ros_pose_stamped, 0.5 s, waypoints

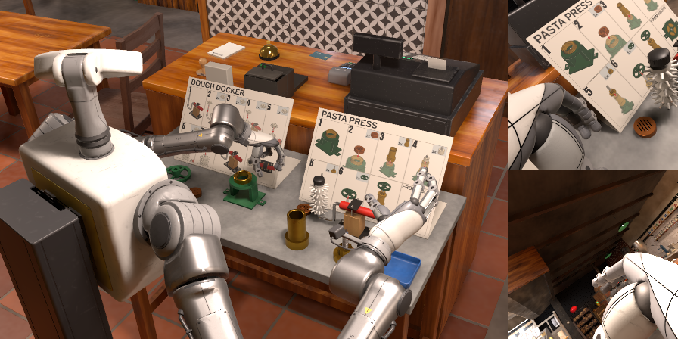R 452 -436 448, 79 62 2, 55 -72 43, 104, tips 9 -10 133, 25 112 135, 7 113 135, -11 113 131. L 659 122 141, 0 -12 -99, -97 25 -3, 46, tips 14 -20 134, 26 -82 135, 7 -82 135, -11 -43 71. Base. Camera -427 -936 1174, 57 59 -56, 69 -72 -6
right_pose: {position: {x: 0.4516, y: -0.4355, z: 0.4477}, orientation: {x: -0.595, y: -0.369, z: -0.709, w: 0.078}}
right_gripper: {position: 0.1037}
right_thumb: {thumb_x: 0.0088, thumb_y: -0.0100, thumb_z: 0.1331}
right_index: {index_x: 0.0249, index_y: 0.1123, index_z: 0.1349}
right_middle: {middle_x: 0.0065, middle_y: 0.1127, middle_z: 0.1353}
right_ring: {ring_x: -0.0114, ring_y: 0.1131, ring_z: 0.1313}
left_pose: {position: {x: 0.6592, y: 0.1220, z: 0.1407}, orientation: {x: 0.613, y: -0.788, z: 0.046, w: 0.037}}
left_gripper: {position: 0.0460}
left_thumb: {thumb_x: 0.0136, thumb_y: -0.0200, thumb_z: 0.1338}
left_index: {index_x: 0.0257, index_y: -0.0822, index_z: 0.1353}
left_middle: {middle_x: 0.0068, middle_y: -0.0822, middle_z: 0.1353}
left_ring: {ring_x: -0.0107, ring_y: -0.0434, ring_z: 0.0710}
base: {forward: 0.0000, left: 0.0000, turn_left: 0.000}

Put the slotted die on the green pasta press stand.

right_pose: {position: {x: 0.4519, y: -0.4362, z: 0.4473}, orientation: {x: -0.595, y: -0.370, z: -0.710, w: 0.077}}
right_index: {index_x: 0.0249, index_y: 0.1122, index_z: 0.1349}
right_ring: {ring_x: -0.0114, ring_y: 0.1130, ring_z: 0.1314}
left_pose: {position: {x: 0.6997, y: 0.0540, z: 0.0916}, orientation: {x: 0.400, y: -0.916, z: 0.012, w: -0.005}}
left_gripper: {position: 0.0593}
left_thumb: {thumb_x: 0.0121, thumb_y: -0.0131, thumb_z: 0.1338}
left_index: {index_x: 0.0257, index_y: -0.0887, index_z: 0.1353}
left_middle: {middle_x: 0.0068, middle_y: -0.0887, middle_z: 0.1353}
left_ring: {ring_x: -0.0108, ring_y: -0.0433, ring_z: 0.0711}
base: {forward: 0.0000, left: -0.0001, turn_left: 0.000}
